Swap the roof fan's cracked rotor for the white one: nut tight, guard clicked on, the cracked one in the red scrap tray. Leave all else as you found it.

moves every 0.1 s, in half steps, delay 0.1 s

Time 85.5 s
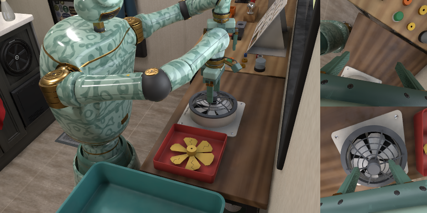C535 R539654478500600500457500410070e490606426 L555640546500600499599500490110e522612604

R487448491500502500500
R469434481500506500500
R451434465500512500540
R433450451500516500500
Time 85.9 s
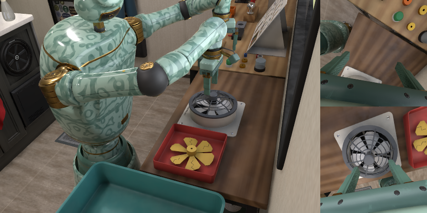C535 R535643475501600500454500411070e488599423 L555640546500600499599500490110e522612604

R423466444500518500500
R417472442499520502500e461498421
R425476448499518502500
R442482460501514503500
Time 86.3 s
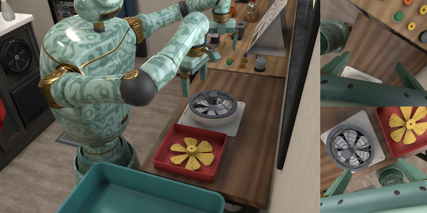C535 R519635463501600500442501418110e480596407 L555640546500600499599500490110e522612604

R463490475501508503500
R483496489
hold
hold
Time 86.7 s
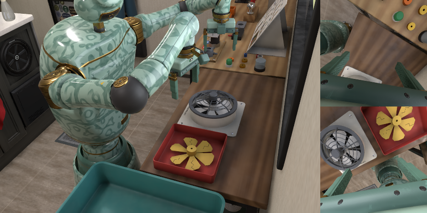C535 R513633459500600501438501421110e475596399 L555640546500600499599500490110e522612604

hold
hold
hold
hold
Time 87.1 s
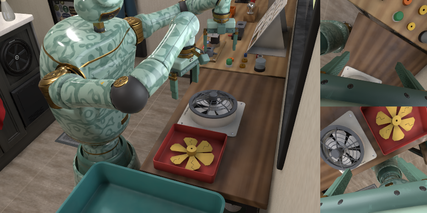C535 R513633459500600500438500421110e475595399 L555640546500600499599500490110e522612604

hold
hold
hold
hold
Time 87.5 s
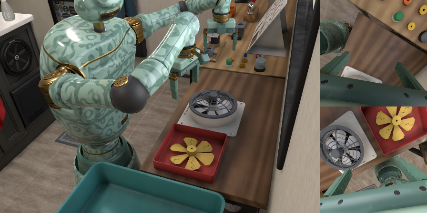C535 R513633459500600500438500421110e475595399 L555640546500600499599500490110e522612604

done
